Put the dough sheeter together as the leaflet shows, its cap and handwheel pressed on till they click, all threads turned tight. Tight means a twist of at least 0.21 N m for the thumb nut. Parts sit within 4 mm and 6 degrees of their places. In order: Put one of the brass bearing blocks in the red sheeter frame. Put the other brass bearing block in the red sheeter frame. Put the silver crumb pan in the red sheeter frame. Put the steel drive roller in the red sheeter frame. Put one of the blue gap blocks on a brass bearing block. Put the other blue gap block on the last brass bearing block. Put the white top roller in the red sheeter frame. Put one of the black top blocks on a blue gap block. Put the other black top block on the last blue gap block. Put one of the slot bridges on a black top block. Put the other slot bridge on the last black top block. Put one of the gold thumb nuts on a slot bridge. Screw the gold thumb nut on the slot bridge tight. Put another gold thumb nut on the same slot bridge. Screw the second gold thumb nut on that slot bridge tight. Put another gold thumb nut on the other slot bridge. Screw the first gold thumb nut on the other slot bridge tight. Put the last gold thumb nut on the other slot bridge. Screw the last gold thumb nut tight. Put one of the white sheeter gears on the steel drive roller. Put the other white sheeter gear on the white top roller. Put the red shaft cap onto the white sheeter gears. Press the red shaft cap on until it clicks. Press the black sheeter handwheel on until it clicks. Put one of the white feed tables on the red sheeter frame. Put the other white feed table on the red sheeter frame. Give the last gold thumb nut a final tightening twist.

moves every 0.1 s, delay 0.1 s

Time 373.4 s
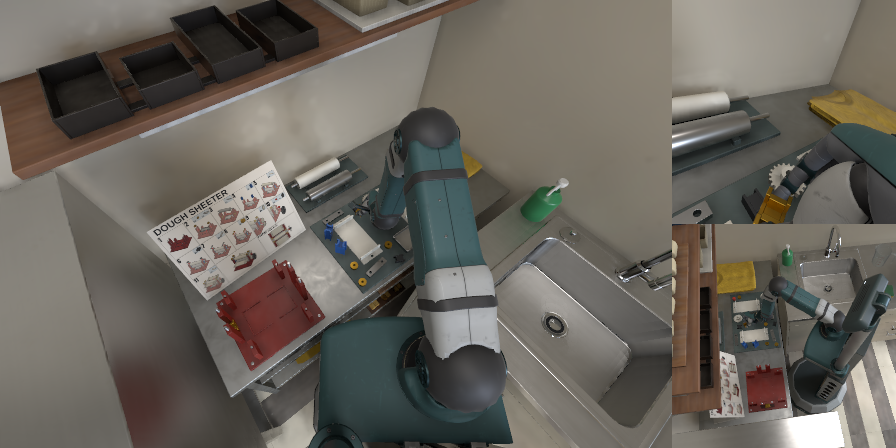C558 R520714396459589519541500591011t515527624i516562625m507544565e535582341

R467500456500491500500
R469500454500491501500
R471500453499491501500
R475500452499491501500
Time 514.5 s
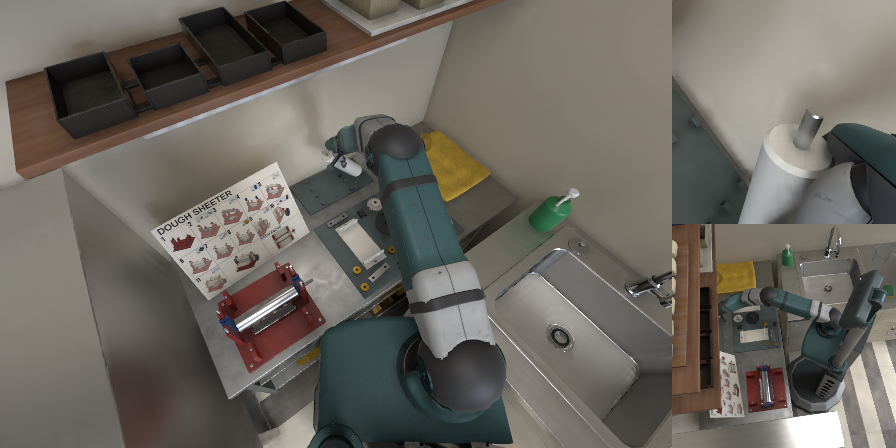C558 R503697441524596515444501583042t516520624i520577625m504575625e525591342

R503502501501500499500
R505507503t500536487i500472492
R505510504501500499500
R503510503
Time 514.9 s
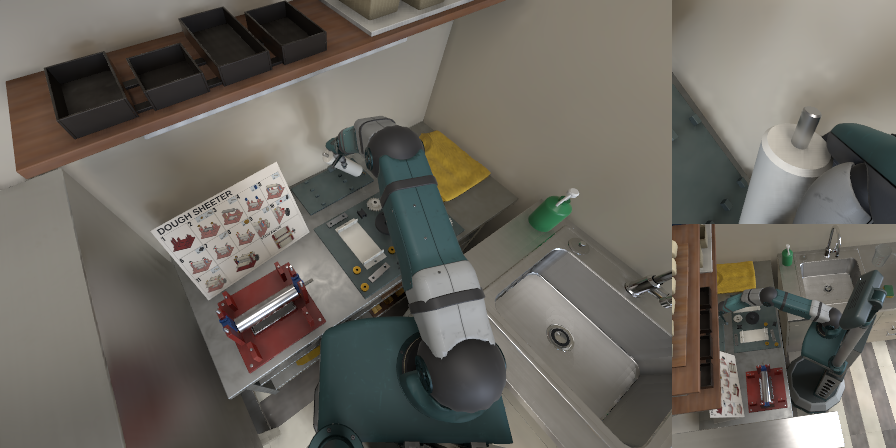C558 R504699441525596516444501583042t516520624i521577625m504575625e525593343

R498510498501500500500
R494510494501500501500
R491509492500500501500
R491510492
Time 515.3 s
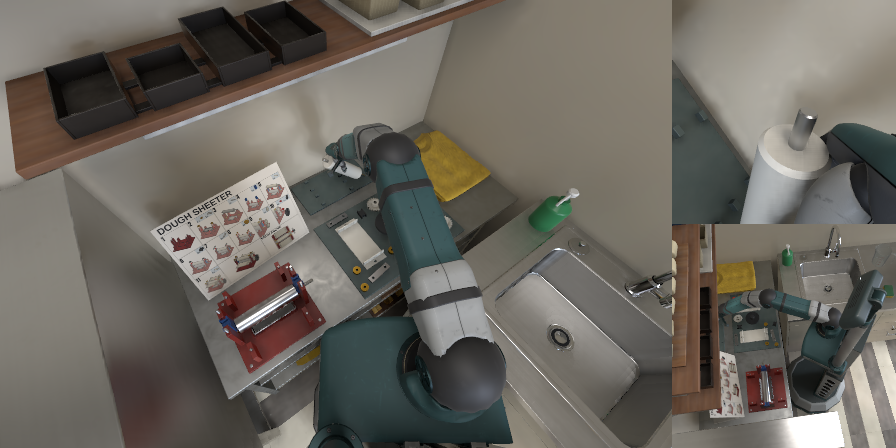C558 R502704441524596517444500583042t514519624i522576625m505576625e524598343

R491512492499500501500
R491514491t504537488
R491514492499500501500
R491514492
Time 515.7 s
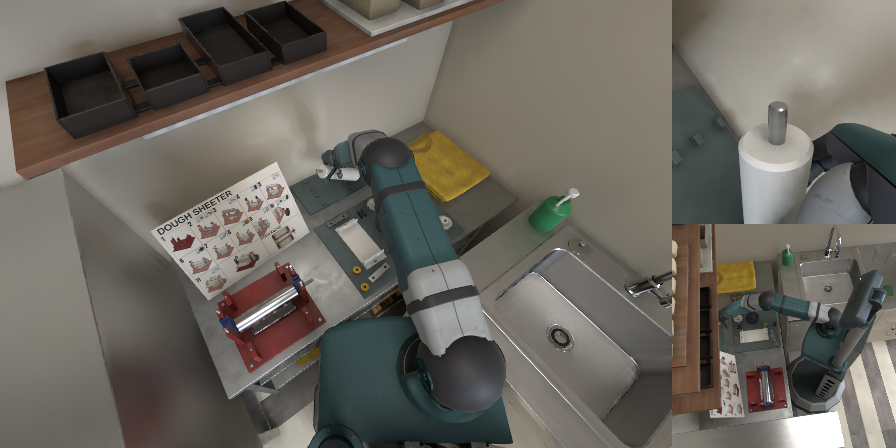C558 R498710438523596515443500582042t513519624i522576625m505575624e522600343

R492515493500500501500
R492516493500501502500t505539487i498475493m500490499
R491516494
R491515495499500501500
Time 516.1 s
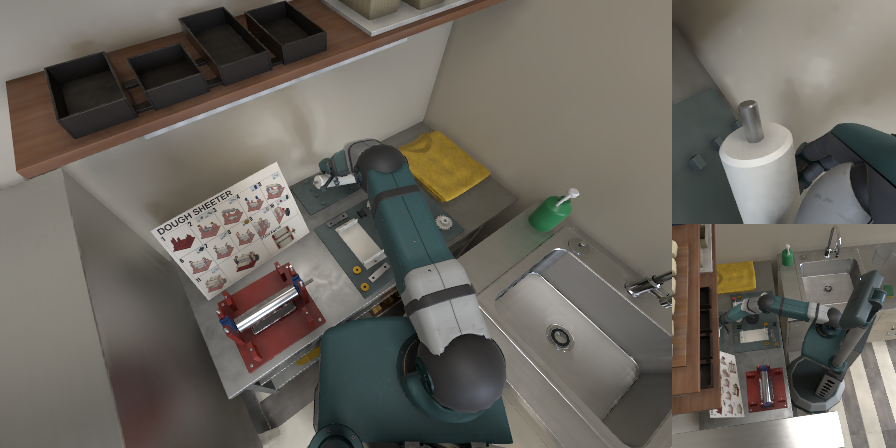C558 R496718435521597515444500583042t513518624i522575625m505575623e521605344

R492514495
R493513495499500501500
R494512497
R494511497499501501500
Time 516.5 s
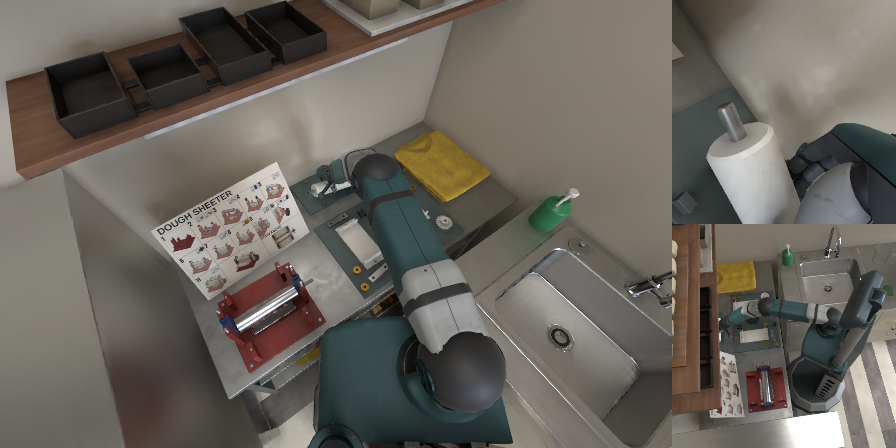C558 R493725433520597514443500582042t514518624i522576626m504575624e520611344

R495511497
R496510498499500501500t506538487i498474492m501489498
R496509498
R496507498
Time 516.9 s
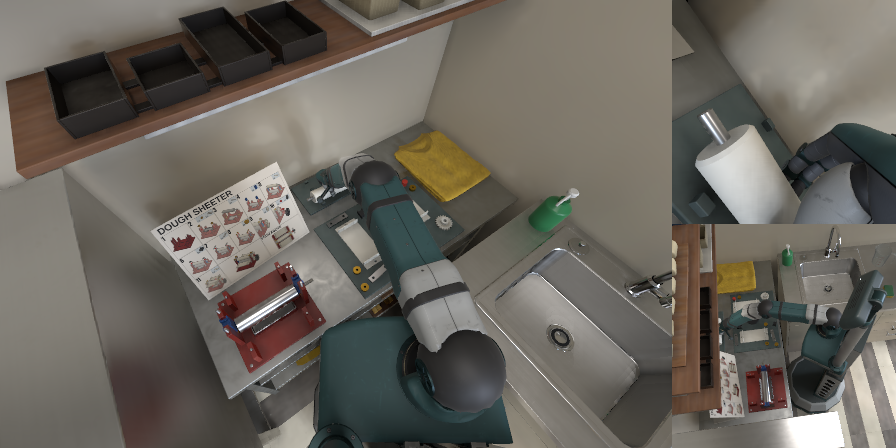C558 R492730433520597514444500583042t514518624i521576626m505575624e519616344

R497504498
hold
hold
Rt504530492i500480495m500492499
Rt501510499i500493499m500497500
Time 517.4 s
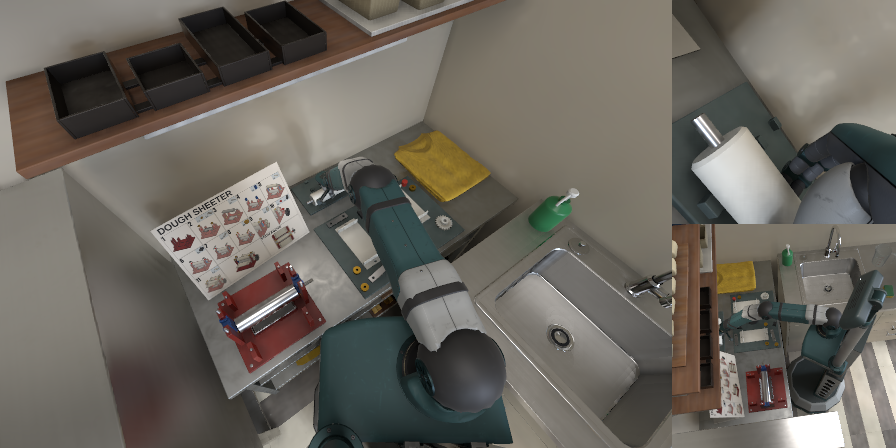C558 R491732433520597514443500582043t514518624i520576626m505576624e519618344

R499500498t500499500i500501500m500501500
Rt500497500i500503500m500503500
Rt500495500i500504500m500504500
R499500499t501490500i500508500m500510501
Rt501493499i501508499m500511501
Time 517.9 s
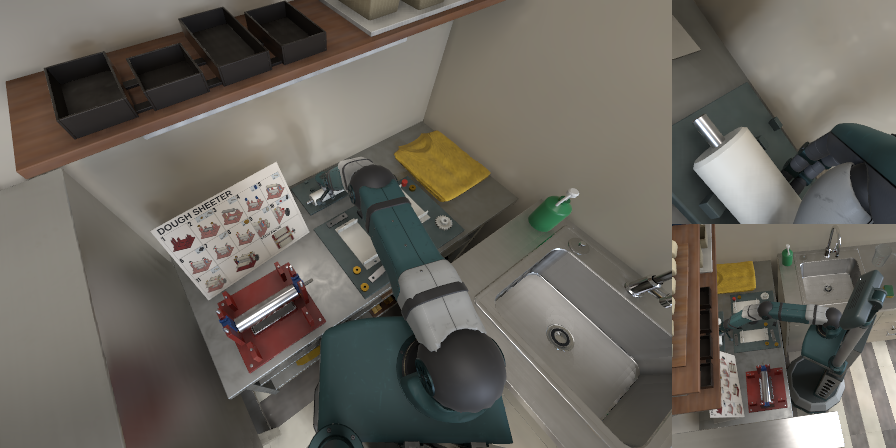C558 R491732432520597513444500583052t514514625i520581626m504580624e519618344

Rt501497500i501502500m500504501
R501500501t500501500i501498500m500497501
R507501506496500498500i500497500
R513502511492500496500m500497500
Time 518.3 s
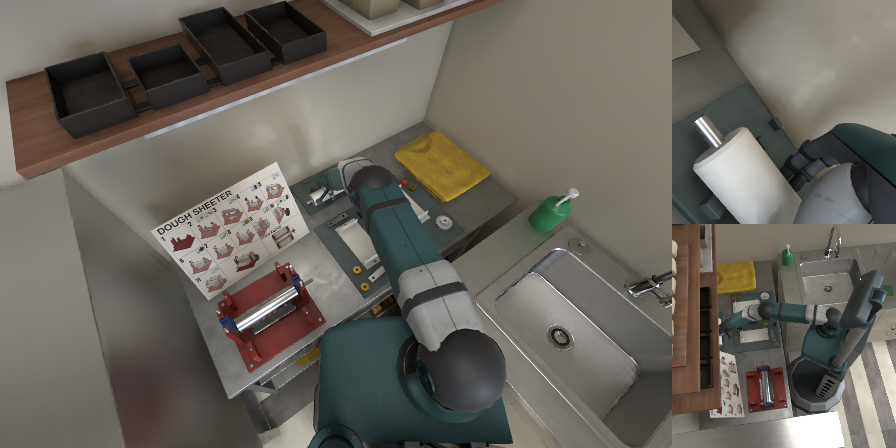C558 R492732433520597512444501583061t515509624i521585626m504585625e519618344

R515503513489500495500
R513502511490500496500
R508501506494500498500
hold
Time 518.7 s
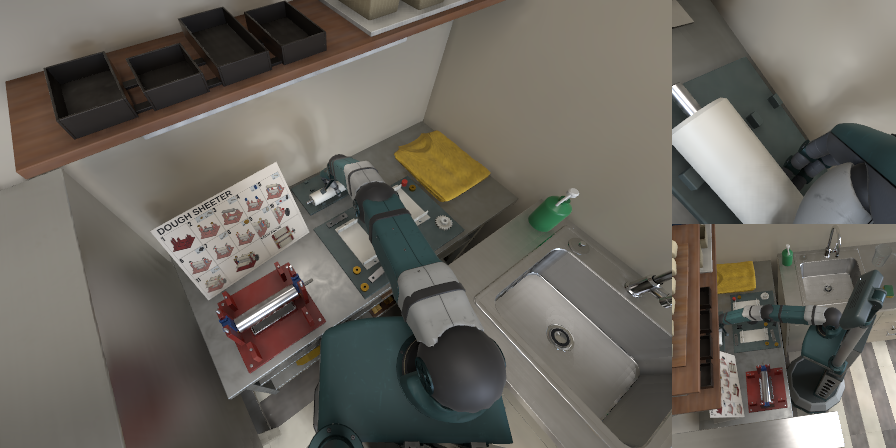C558 R497733437526597498445516582059t515510624i521584625m504584625e522630343

R501500501500500500500
hold
hold
hold
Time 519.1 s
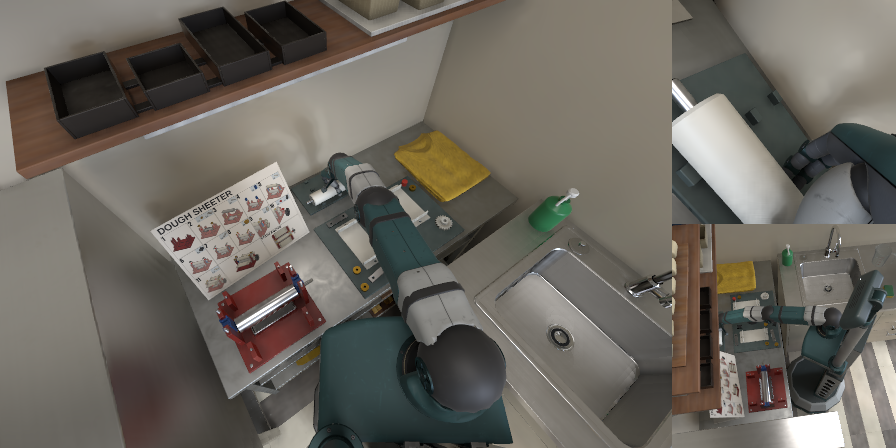C558 R498733437526596498445517581059t515510624i521584625m504584625e522634343

hold
hold
R499500500
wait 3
Rt500505500i500495500m500495500
hold
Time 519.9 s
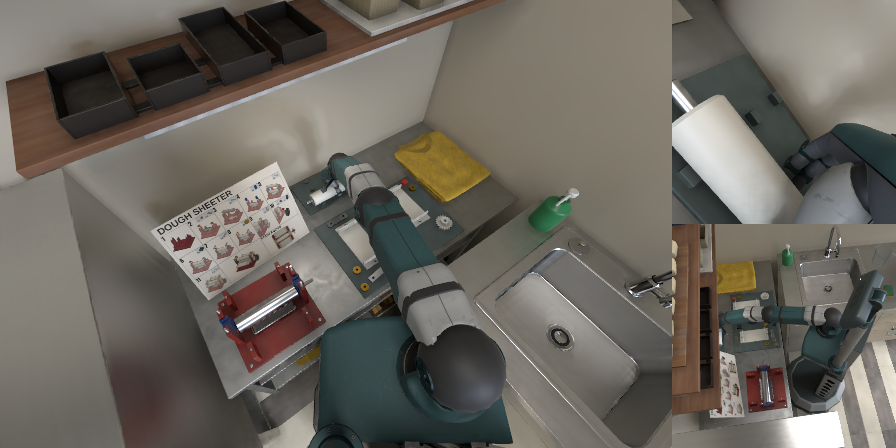C558 R497733437526596498445517581059t515510624i521583625m504583625e522634343

Ri500495500m500495500
Rt500504500i500495500m500495500
Rt500504500i500495500m500495500
Rt500504500i501500500m499500500
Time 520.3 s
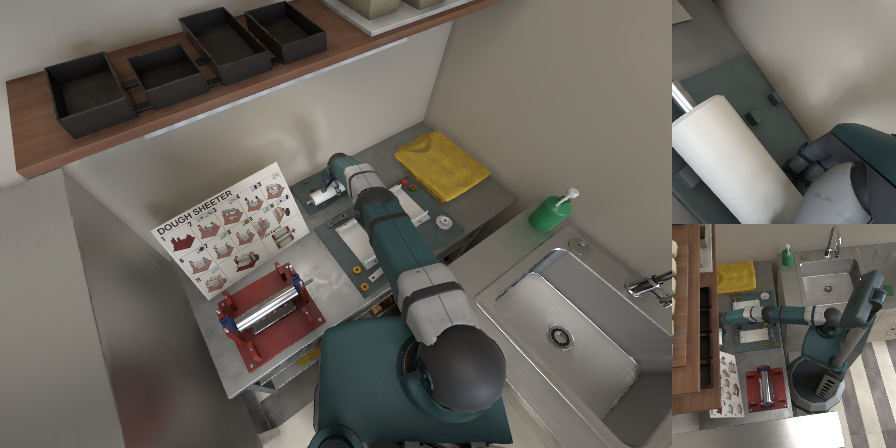C558 R497733437526596498445517581047t515515624i521577625m504577625e522634343

Rt500507499i500496499m500498499
R501500499t501522496i500486498m500493498
Rt503534490i499476494m500487496
Rt503536488i499474493m500486496
Rt504538488i499473493m500484496
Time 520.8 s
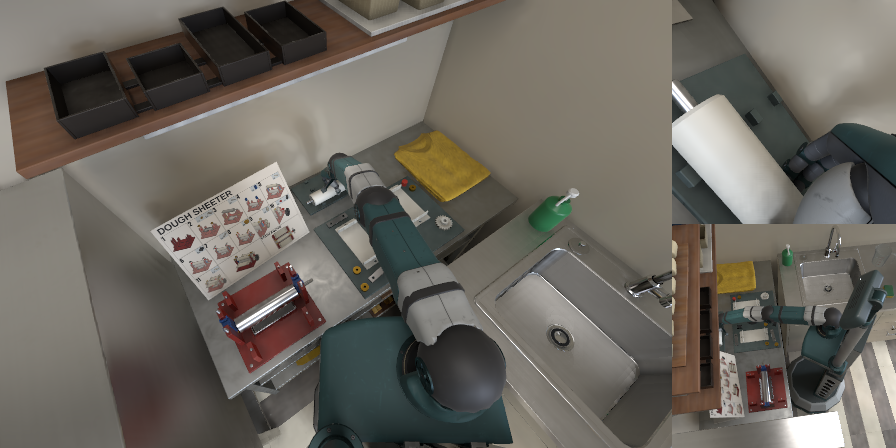C558 R498733437526596498445517581043t515519624i521576625m504577625e522633343

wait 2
Rt504538487
hold
R501496500
R500489500
R500473500
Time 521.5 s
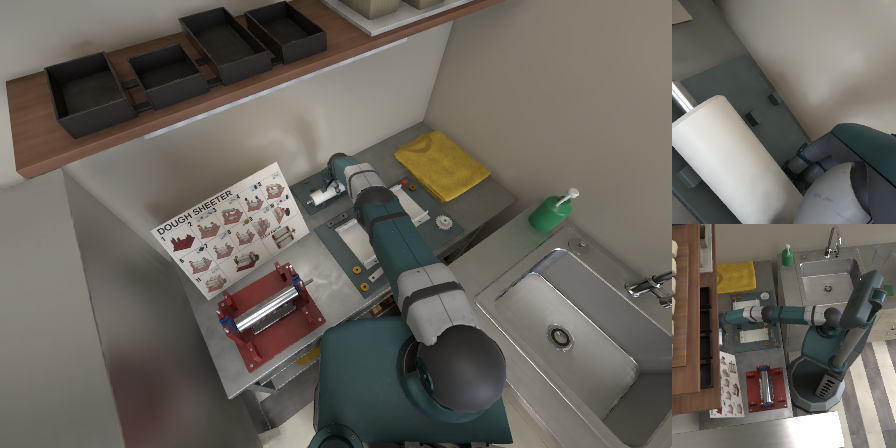C558 R498733437526596497445517581043t515518624i521576626m504576625e522633343

R500453501
R500441501
R500439500
R498441498499500500500
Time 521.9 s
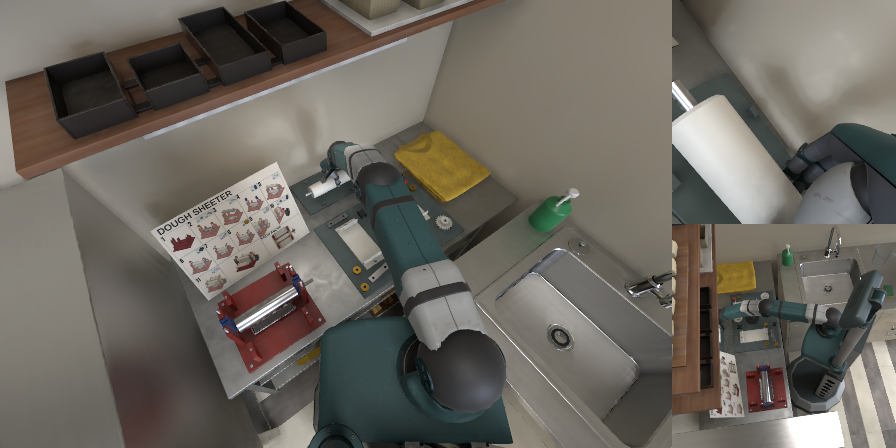C558 R498717437526596498445517581043t516518624i521576626m504576625e522614344

R494444494498500500500
R487450486496500500500
R478459475494500500500
R470472467492499500500
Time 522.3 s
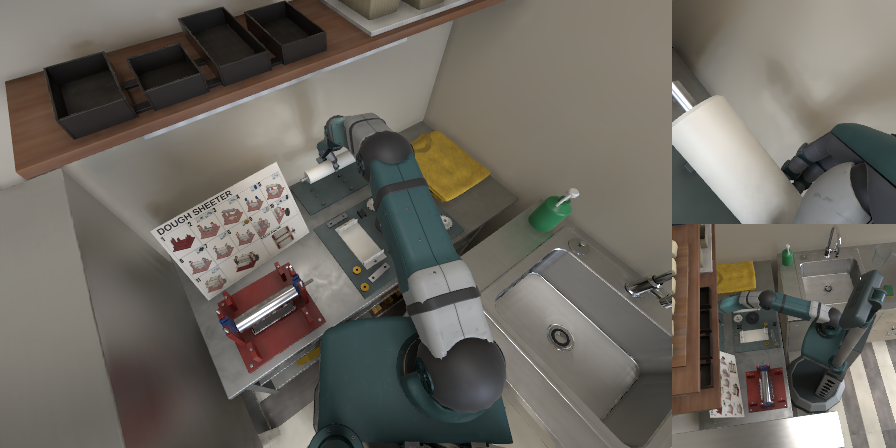C558 R495694434526596495444519581043t516518624i521576626m504576625e521593341

R466484463491499500500t502538487
R464492460490499499500
R464496459490499499500
R465498458490499498500
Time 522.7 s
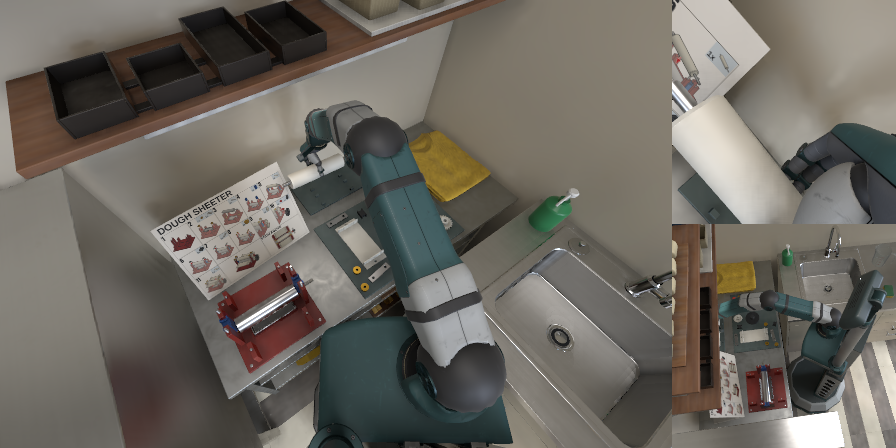C558 R481687418527595484443529577043t516518624i521576626m504576625e515583336

R466499457490499498500
R468498456490499497500
R470498454490499497500
R473498453490500496500
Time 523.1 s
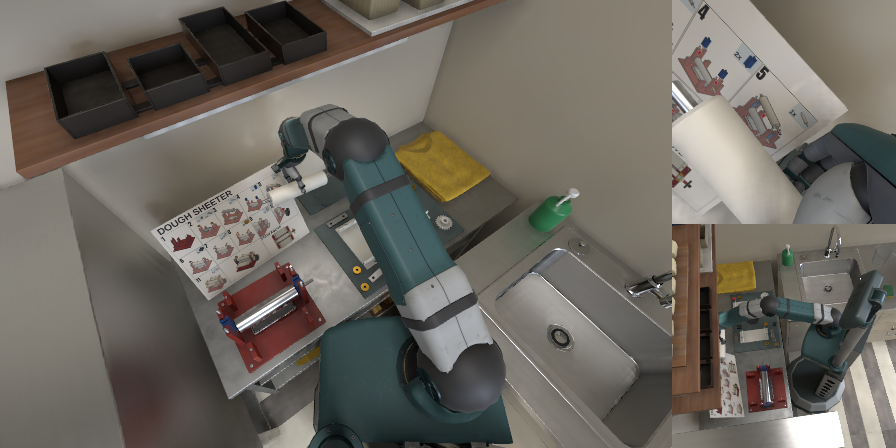C558 R467687399530591470443542571043t516518624i521576626m504576626e507580331

R475498453491500496500
R477499451491499495500
R479499450491499494500
R481499450491500493500
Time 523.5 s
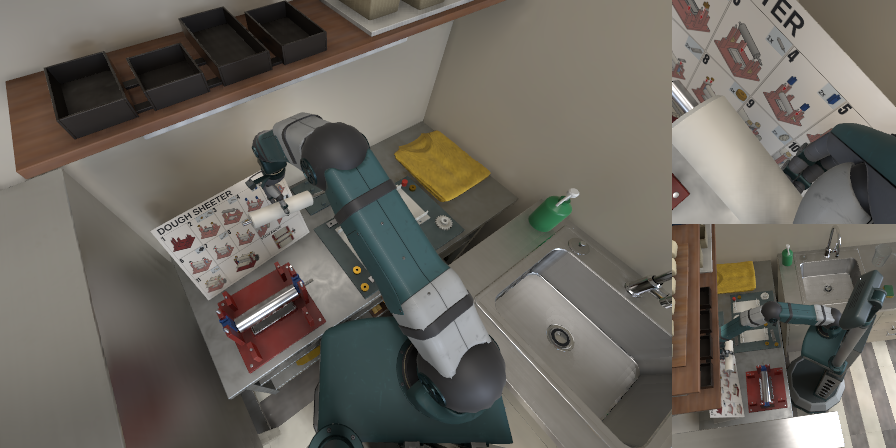C558 R457687378536583459446555564043t516518624i521576626m504576626e499577324

R484499449492500493500
R487499449492499492500
R489499448492499491500
R492499448493499491500t501537487i499473492m501484495
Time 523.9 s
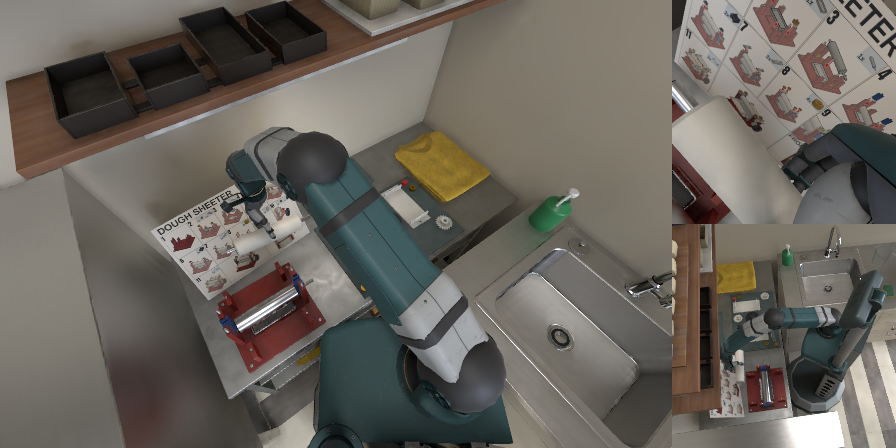C558 R450687355545573449452568555043t515519624i521576626m504576626e491575317

R495500447494499490500
R498500448494499490500
R499501448495499489500
R499507455496499490500
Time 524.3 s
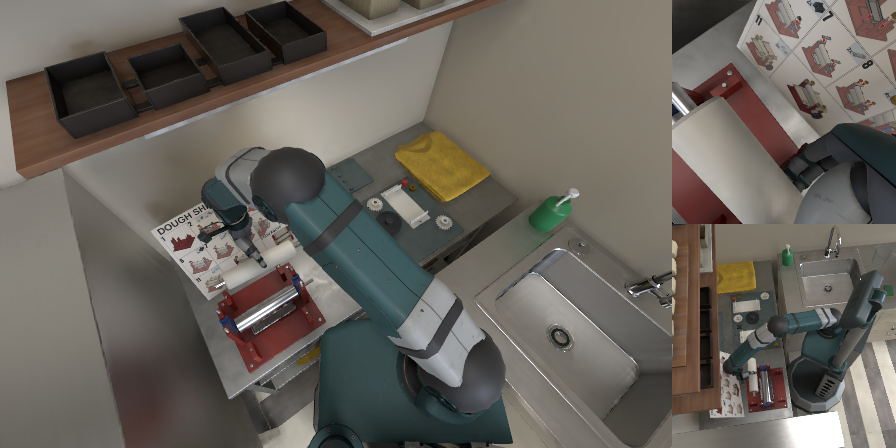C558 R447687331556561443462579547043t514519624i521576626m504577626e484574309

R500518466497498492500
R501519480498499495500
R501510493
hold
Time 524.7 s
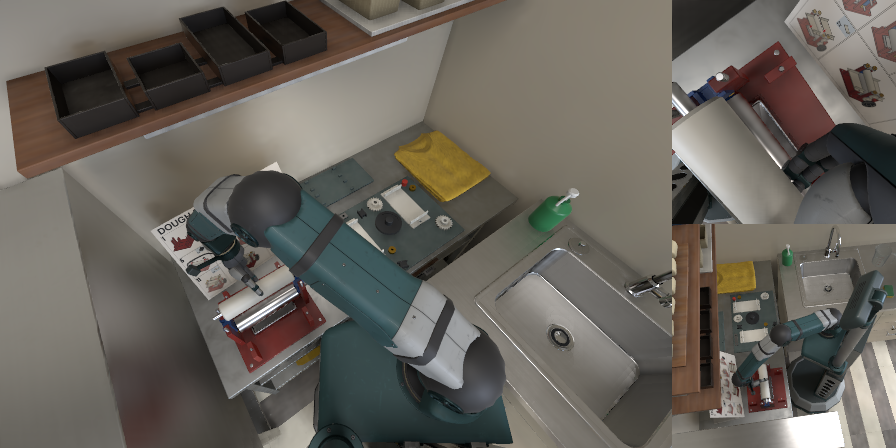C558 R447693315563551442471585543043t514519624i521576626m504577626e478578303

hold
Rt504537488
hold
hold
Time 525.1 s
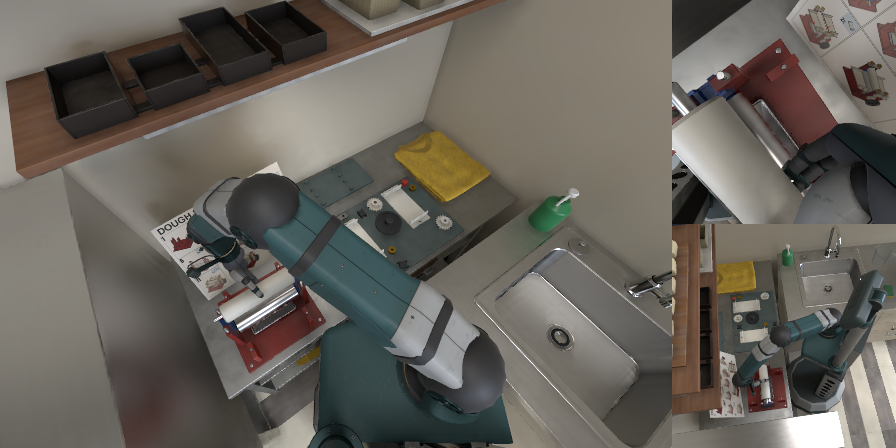C558 R447694315563551442471586543043t514519624i521576626m504577626e478579303

R501501500
R500503500
R500504500
R500504500
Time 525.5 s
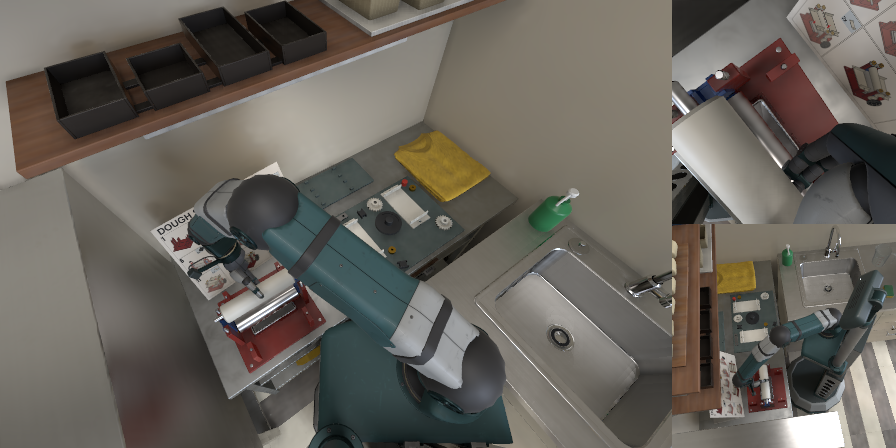C558 R447695315563551442471586543043t515519624i521576626m504577626e477580303

R500504500
R500504500
R500504500
R500504500500500500500
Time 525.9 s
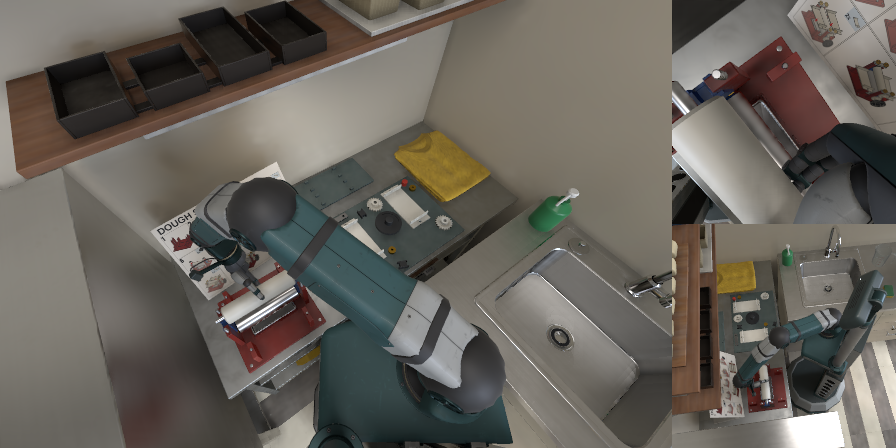C558 R447698315563551442471586543043t515519624i521576626m504577626e477581304

R500504500
R500504500
R500504500
R500504500
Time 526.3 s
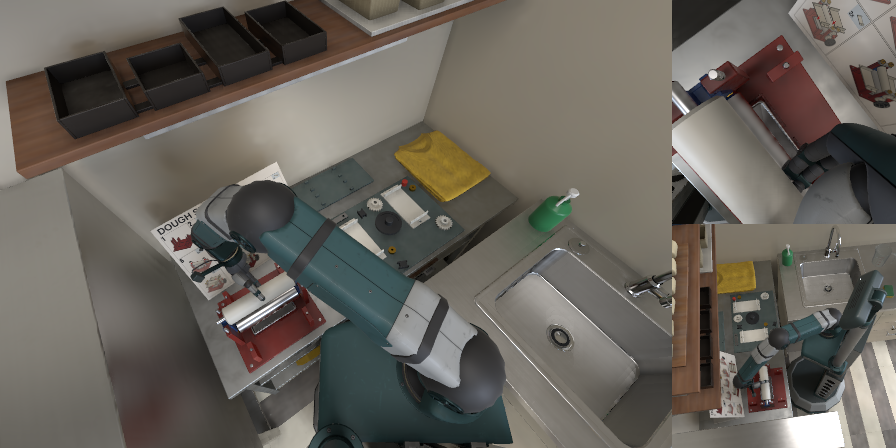C558 R447700315563551442471586543043t515519624i521576626m504577626e476583304

R500504500
R501503500
R501503500
R500504500
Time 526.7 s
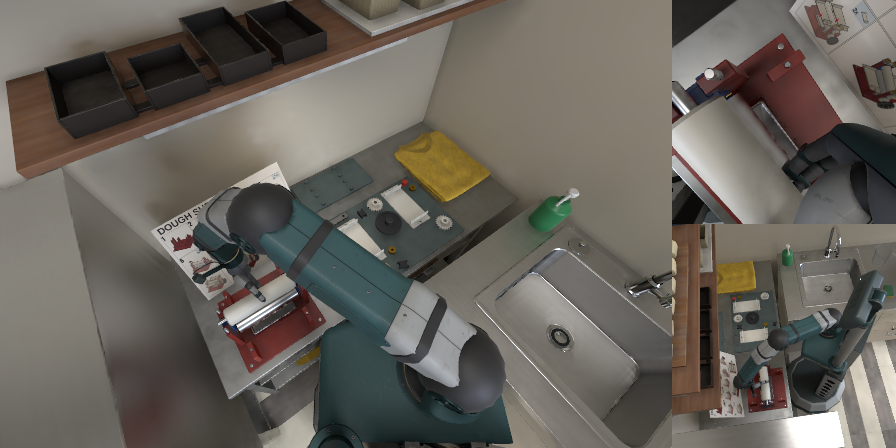C558 R447703315563550442471586543043t515519624i521576626m504577626e475585304

R500504501500500499500
R500504501
R500504500
R500504500
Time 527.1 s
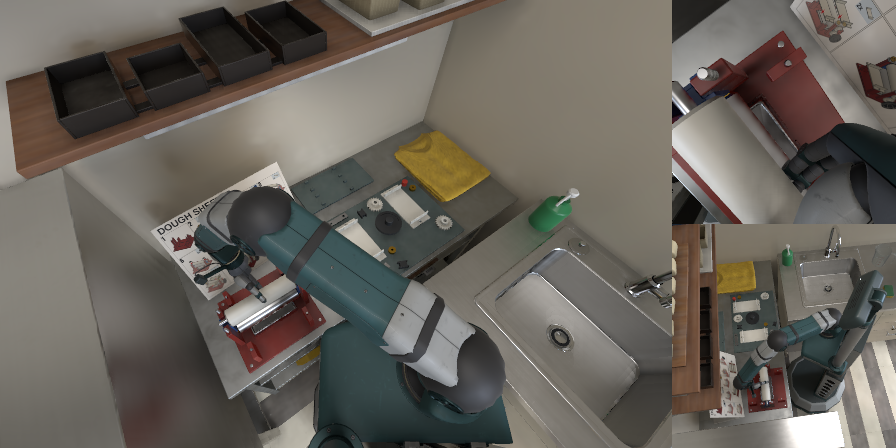C558 R447705315564550441472586543043t515519624i521576626m504577626e475588305

R500504500
R500504500
R500504500
R501504500500501500500
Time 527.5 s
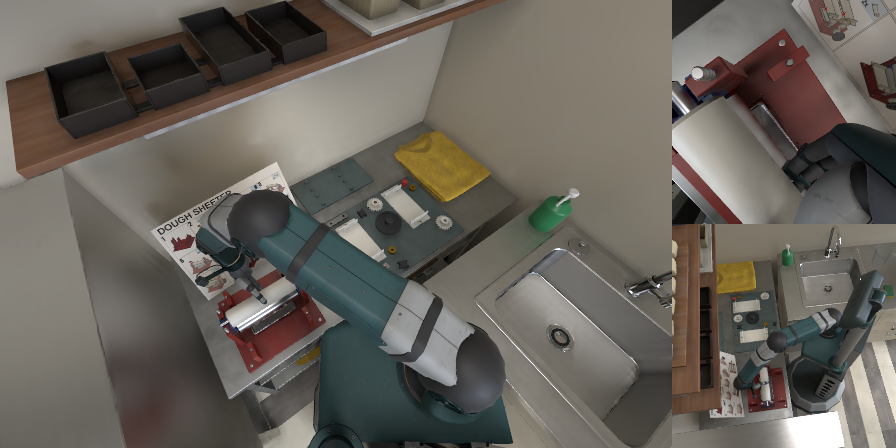C558 R447708315564550441472586543043t515519624i521576626m504577626e474590305

R501504500
R500504500500500500500
R500504500
R500503500
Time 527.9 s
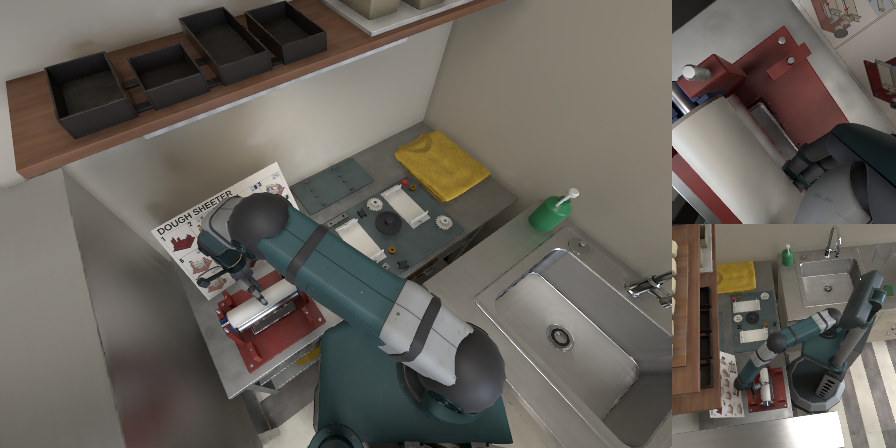C558 R447710315564550441473586543043t514519624i521576626m504577626e474592305

R500501500t505537488
R500501500
hold
hold
R500499500
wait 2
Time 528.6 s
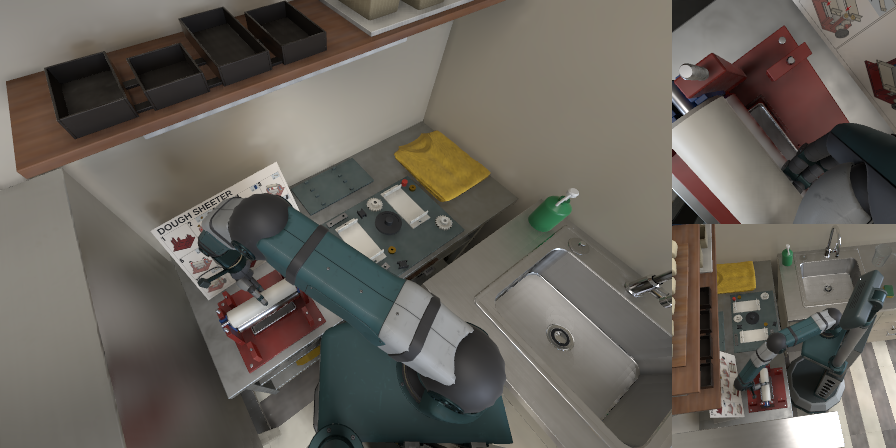C558 R447711315564550441472586543043t515518625i521575625m504576625e473592306

hold
R500498500
hold
R500499500
hold
R500498500
hold
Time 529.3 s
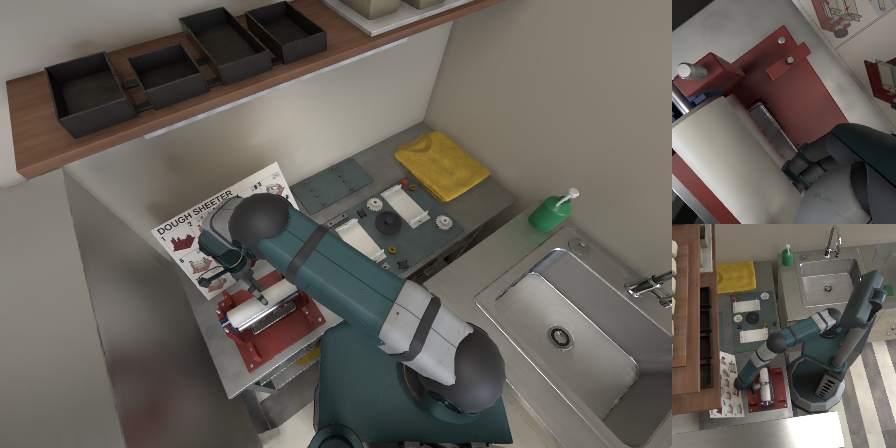C558 R447711316564550441472586543043t515518625i521575625m504576625e474592306

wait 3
R500500499t502522495i499485497m500491498
Rt500502500i500499500m500499500
Rt500498500i500502500m500502500
Rt500497500i500504500m500504500
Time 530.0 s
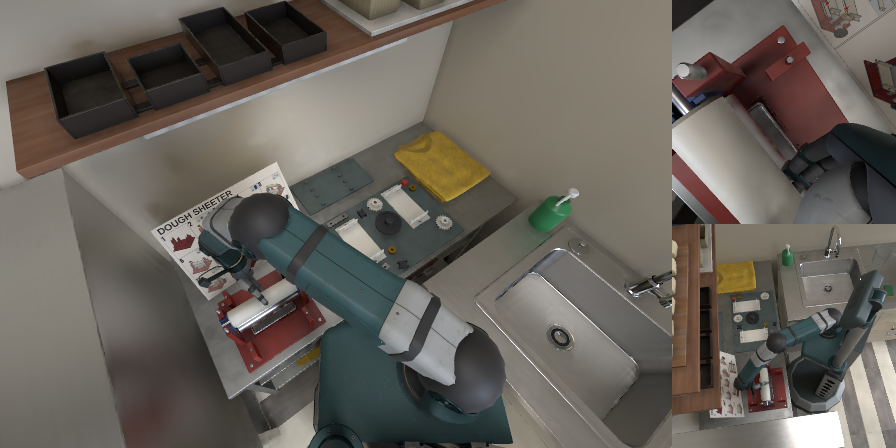C558 R447711316564550441472586543046t515516625i521577626m504577626e473592306

Rt500491500i500507500m500508500
Rt501493500i500507500
Rt500497500i500502500m500501500
Rt500501500i500499500
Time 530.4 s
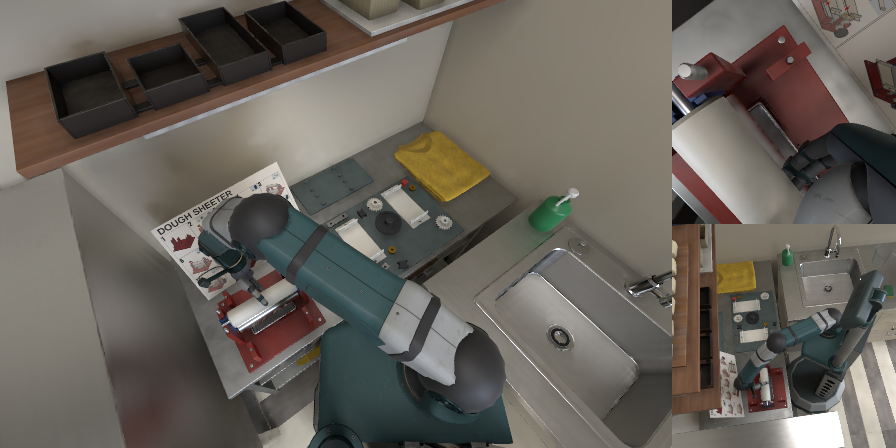C558 R447711316564550441473586543060t515509625i521583626m504584626e473592306

R499499501t500502500
R496497504t500502500
R491493508
R485488514500501500500
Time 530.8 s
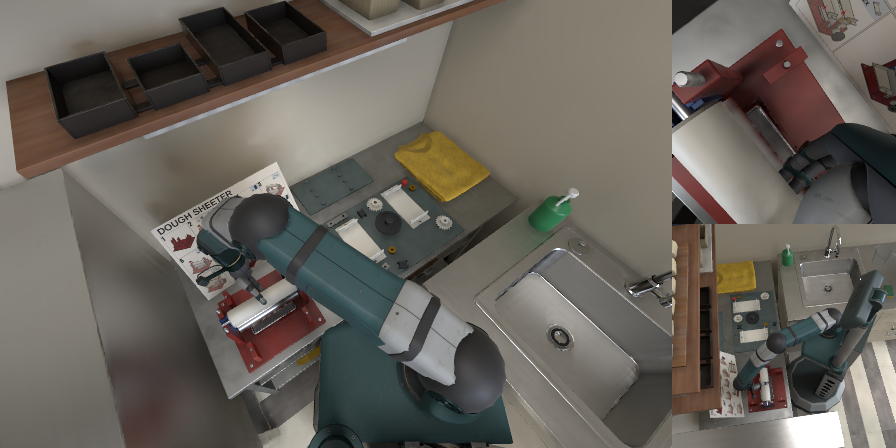C558 R445710317564550441473586543056t515511625i521582626m504582626e473593306

R484482516
R489474511
R495475505
R499487501
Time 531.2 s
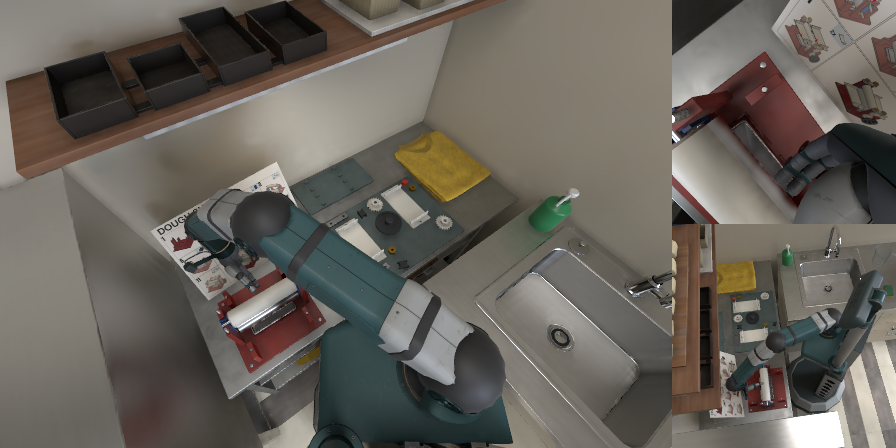C558 R439701322563550440473586543056t515511625i521582626m504582626e474593307

hold
R500500500
hold
Ri500501500m500499499
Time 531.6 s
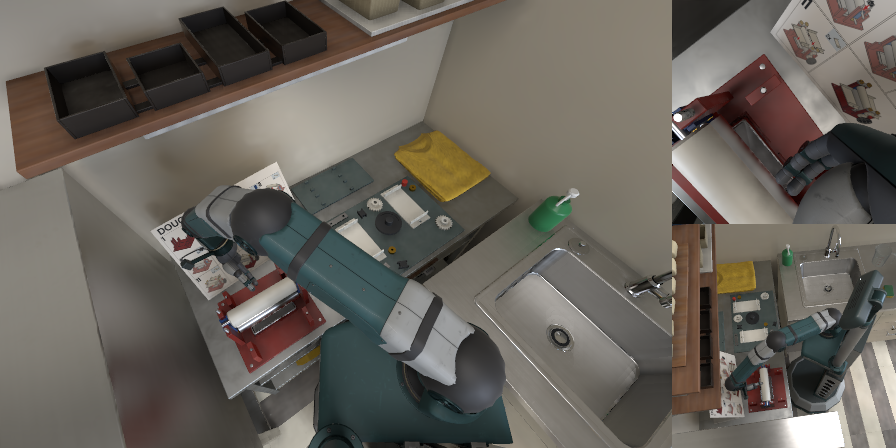C558 R439699322563550440473586543056t515511625i521582626m504582626e475591306

Rt500495501i499506501m500491497
Rt500487501i497514501m501474482
Rt500481499i495517499m501466464
Rt500483497i496516497m501474459
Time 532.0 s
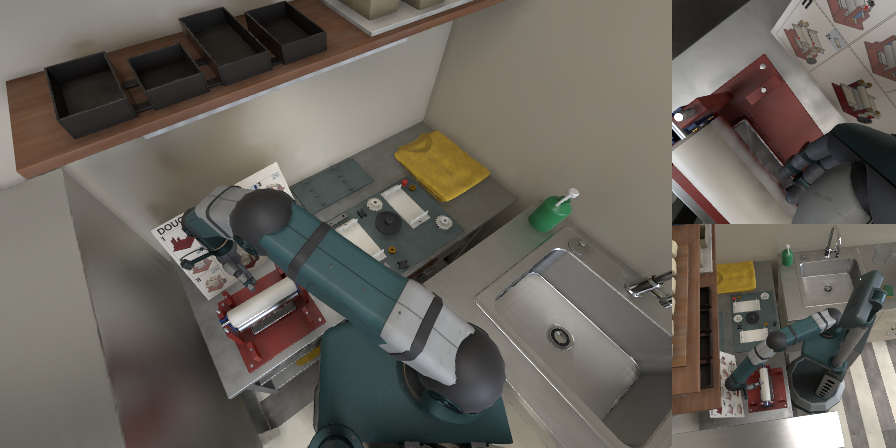C558 R439699322563550440473586543061t515502626i519594627m505561613e474591306

Rm501489470
hold
Rm501500494
Rt500499500
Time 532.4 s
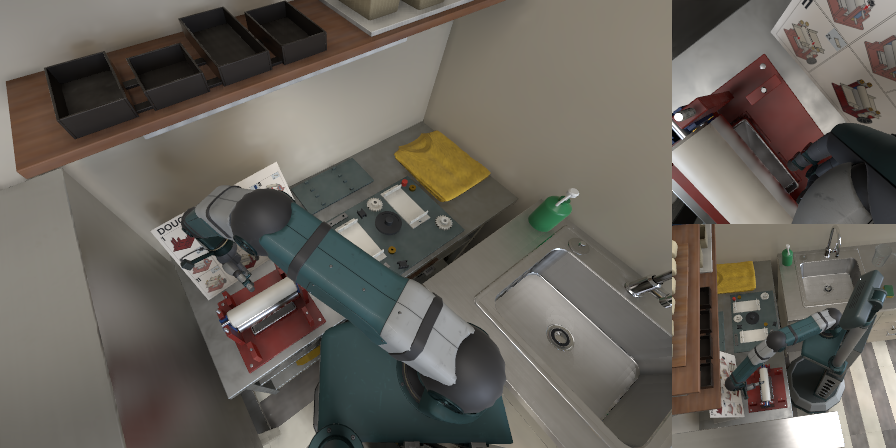C558 R439699322563550440473586543071t515489623i516606624m506544576e474591307

Rm500500499
hold
R504502509501501502500t500505502i499498501
R514506528503502508500t500509503i499494502m500500498
R522508542505502512500t500504501i500496501m500499500
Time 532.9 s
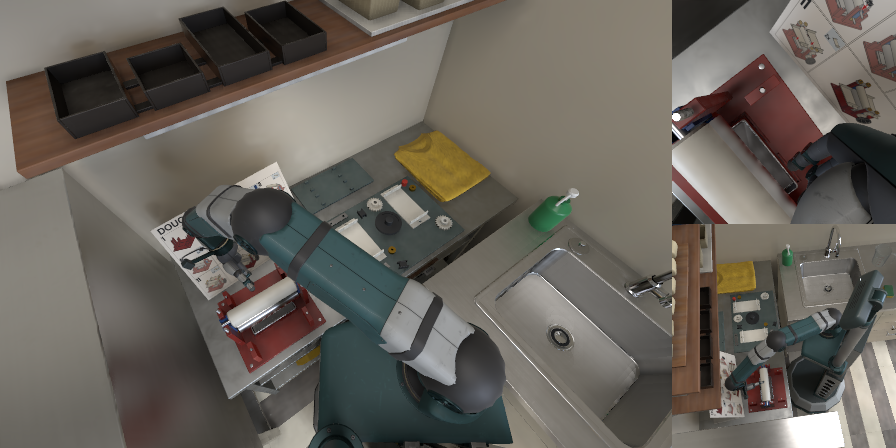C558 R440699324562551440472585544071t515489623i515605624m506544574e475590308

R524508547506501513500t500503501i500494502m500499500
R524509546508501513500t500510502i500486503m500500499
R524509544509501512500t500503499i500499499m500501500
R526509542510501511500t500503500i500499500
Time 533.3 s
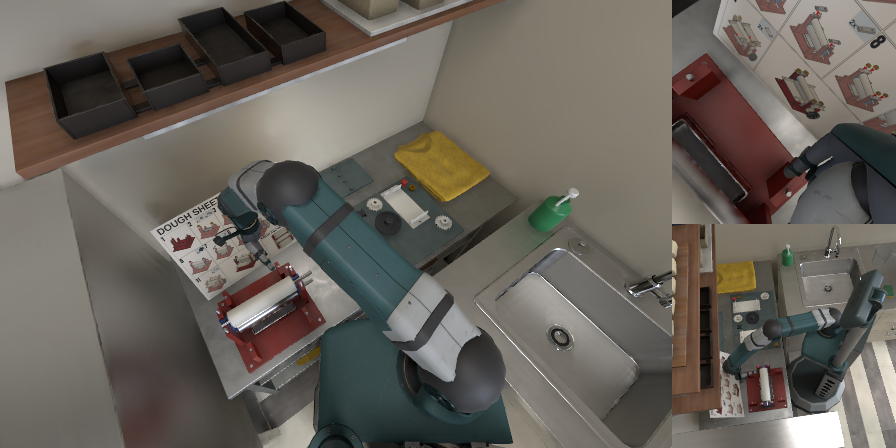C558 R449704343550566444458575552058t515497625i515595627m506543574e484585317

R528509542510501510500t500508501i500494501m500500499
R530509541511501509500t500504499i500496499m500500501
R532510539511500509500t500502500i500499500m500499500
R534510537512500508500t500509500i500493500m500500498
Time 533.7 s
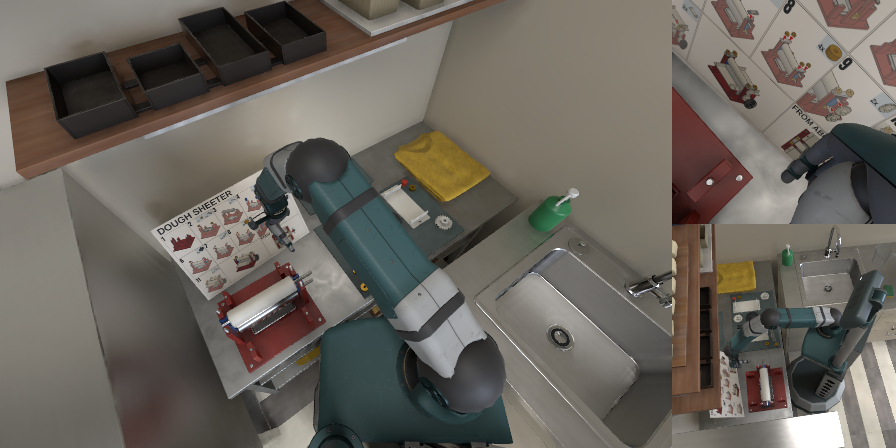C558 R461709362537581454449559562047t515505626i515588628m506544573e495583325

R536509536512501507500t500502499i500499499m500500501
R539509536513501506500t500504499i500497498m500500501
R540510534513501505500t500503499i500498498
R541510531513501504500t500501499i500498499
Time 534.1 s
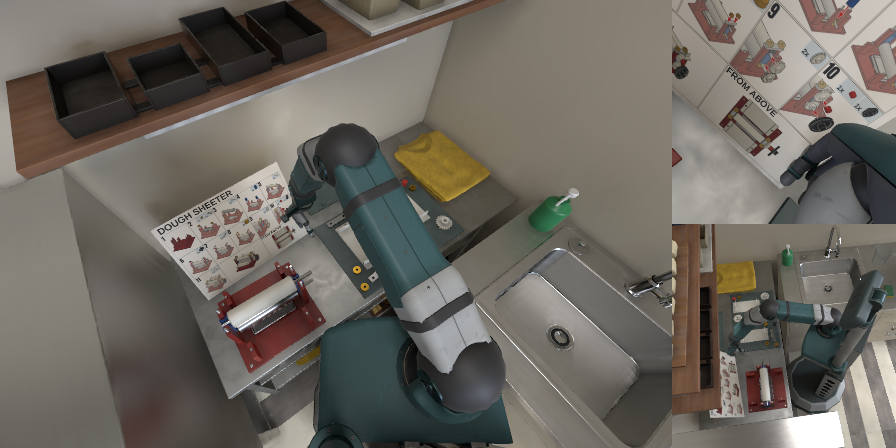C558 R476713379528591470445541572041t515509625i515586626m506543574e505582331

R543510530513501503500t500503500i500495500
R544509528513501502500t500504500i500495500
R546510526514501501500
R546510525514502500500t500503500i500497500
